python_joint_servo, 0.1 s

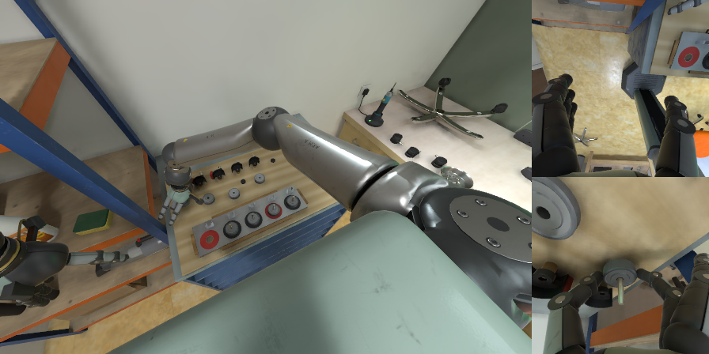R joints 80 -2 -107 66 -52 -9 26, 588 129 892, 22 25 -94, -66 75 4, 46, tips 0 -33 145, 23 99 132, 0 30 146, -23 99 132. L joints 137 68 -129 142 -81 14 -111, 347 314 1105, 0 0 -100, 0 -100 0, 126, tips 0 76 145, 23 -74 147, 0 -74 147, -23 -74 147. Torso joints 837. Base. Camera 121 -29 1554, 52 -26 -81, -43 -90 0
right.servo_j([1.393, -0.037, -1.870, 1.151, -0.912, -0.162, 0.462])
right.gripper.move(0.046)
right.move_thumb(0.000, -0.033, 0.145)
right.move_index(0.023, 0.099, 0.132)
right.move_middle(0.000, 0.030, 0.146)
right.move_ring(-0.023, 0.099, 0.132)
left.servo_j([2.394, 1.186, -2.252, 2.476, -1.412, 0.250, -1.934])
left.gripper.move(0.126)
left.move_thumb(0.000, 0.076, 0.145)
left.move_index(0.023, -0.074, 0.147)
left.move_middle(0.000, -0.074, 0.147)
left.move_ring(-0.023, -0.074, 0.147)
torso.move(0.837)
base.move(0.000, 0.000, 0.000)

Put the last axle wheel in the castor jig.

right.servo_j([1.412, -0.012, -1.850, 1.216, -0.935, -0.183, 0.495])
right.gripper.move(0.031)
right.move_thumb(0.000, -0.029, 0.144)
right.move_index(0.023, 0.093, 0.137)
right.move_middle(0.000, 0.024, 0.145)
right.move_ring(-0.023, 0.095, 0.135)
left.servo_j([2.394, 1.186, -2.252, 2.477, -1.412, 0.250, -1.932])
